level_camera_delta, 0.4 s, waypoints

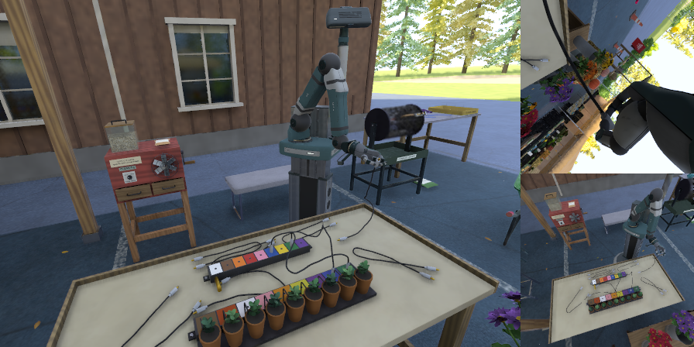R 465 366 975, -6 6 -100, 98 16 -5, 2, tips 18 34 106, 18 56 109, 7 45 62. Base. Camera 712, -2 37 93, 100 5 0

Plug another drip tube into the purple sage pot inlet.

R505372511500500500499t501519488i505478483m500501499 B500500500
